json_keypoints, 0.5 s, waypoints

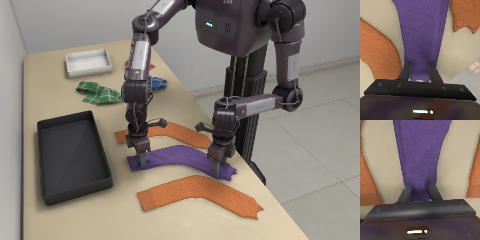R 564 13 16, 0 0 -100, 42 91 0, 44. L 402 246 17, 0 0 -100, -99 -13 0, 44. Base. Camera 1064 684 803, -58 -55 -60, -69 72 0
{"right": {"points": [564.4, 13.3, 136.3, 551.1, -15.9, 16.4, 577.9, 42.4, 16.3]}, "left": {"points": [401.8, 246.0, 136.7, 370.1, 241.5, 16.6, 433.9, 249.9, 16.7]}, "base": [0.0, 0.0, 0.000]}

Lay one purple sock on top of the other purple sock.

{"right": {"points": [563.2, 10.6, 147.9, 549.6, -18.9, 28.0, 576.6, 39.8, 27.9]}, "left": {"points": [402.8, 246.0, 149.3, 370.5, 241.8, 29.4, 434.5, 250.1, 29.2]}, "base": [-0.4, 0.5, 0.000]}
